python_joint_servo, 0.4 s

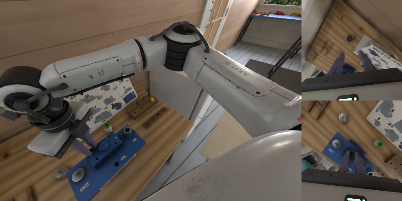R joints 99 -3 -94 92 -81 86 39, 356 93 935, 0 0 -100, 82 -58 0, 17. L joints 116 38 -99 70 -73 103 -83, 540 282 1088, 0 0 -100, 91 -41 0, 54. Torso joints 341. Base. Camera 143 -34 1311, 63 -29 -72, -42 -91 0
right.servo_j([1.730, -0.046, -1.636, 1.598, -1.413, 1.495, 0.679])
right.gripper.move(0.017)
left.servo_j([2.017, 0.670, -1.735, 1.215, -1.281, 1.799, -1.446])
left.gripper.move(0.054)
torso.move(0.341)
base.move(0.000, 0.000, 0.000)

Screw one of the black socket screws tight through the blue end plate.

right.servo_j([1.694, -0.046, -1.601, 1.597, -1.448, 1.533, -0.217])
